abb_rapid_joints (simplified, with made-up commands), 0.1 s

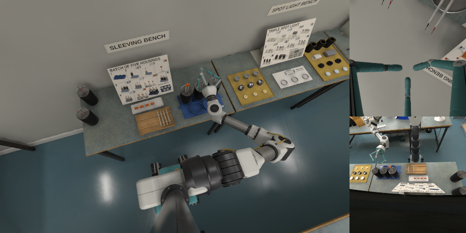R joints -1 65 -32 121 -49 -48 15, 609 -347 329, 100 -9 -2, 9 100 0, 31, tips 0 -22 168, 19 11 167, -19 11 167. Torso joints 439. Base. Camera 33 -24 1158, 35 -8 -93, -24 -97 0
MoveAbsJ [-1.1,65.2,-31.7,120.8,-48.7,-48.2,15.3], v10, fine, tool0;
g_MoveTo 31.3;
Set_thumb [0.0,-22.1,167.7];
Set_index [19.0,10.8,167.5];
Set_middle [-19.2,11.1,167.5];
Set_torso [439.1];
Set_base [0.0,0.0,0.0];

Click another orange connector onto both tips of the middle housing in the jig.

MoveAbsJ [7.7,71.0,-38.4,128.1,-28.1,-41.5,2.0], v400, fine, tool0;
g_MoveTo 31.1;
Set_thumb [0.0,-21.8,167.3];
Set_index [19.1,10.8,167.4];
Set_middle [-18.8,10.8,167.3];
